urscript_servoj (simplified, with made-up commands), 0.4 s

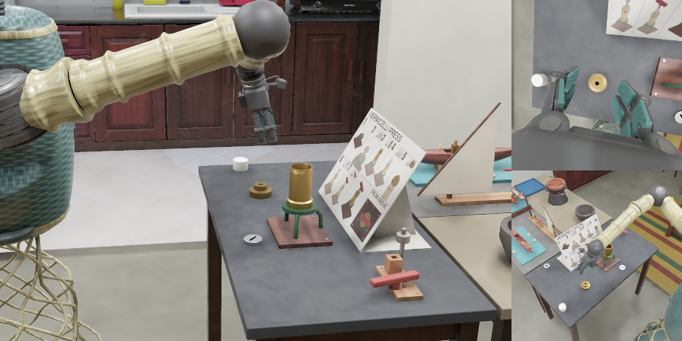R joints 111 19 68 106 89 63 105, 724 109 192, 29 11 -95, -28 -94 -19, 67. Torso joints 597. Camera 79 -1743 791, 30 89 -34, 95 -31 2
servoj([1.9420, 0.3348, 1.1937, 1.8458, 1.5507, 1.1076, 1.8243])
rq_move(103)
set_torso([0.597])

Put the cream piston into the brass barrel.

servoj([1.9126, 0.1599, 1.1646, 1.7886, 1.3645, 1.0309, 1.8148])
